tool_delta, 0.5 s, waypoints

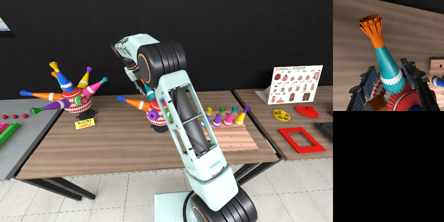R -113 448 628, 29 93 20, 87 -35 35, 58. Base. Camera 661, 0 71 70, 100 0 0

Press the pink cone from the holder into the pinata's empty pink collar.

R497507471499500499499 B500500500
